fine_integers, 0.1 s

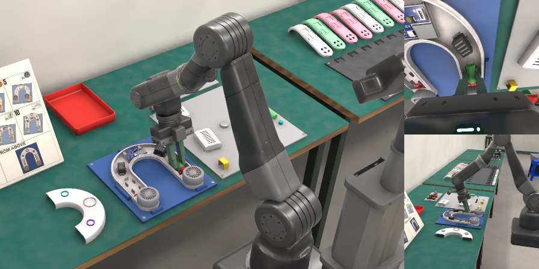R 465 13 26, -34 0 -94, -1 -100 0, 17. Base. Camera -643 893 1259, 59 -51 -62, -62 -78 6
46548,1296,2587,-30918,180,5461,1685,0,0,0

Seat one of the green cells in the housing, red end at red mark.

46551,1370,2529,-30890,234,5401,3185,1,11,1
